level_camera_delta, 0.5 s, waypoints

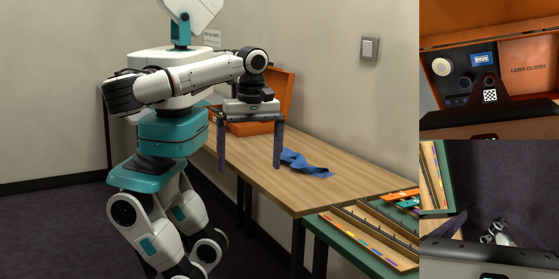R 96 387 1010, 0 100 0, -98 0 -19, 128. L 129 506 2118, -1 100 0, 39 0 -92, 29. Base. Camera 576, 0 30 95, 100 1 0

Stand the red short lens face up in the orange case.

R500501500 L500513500500500500493 B500500500
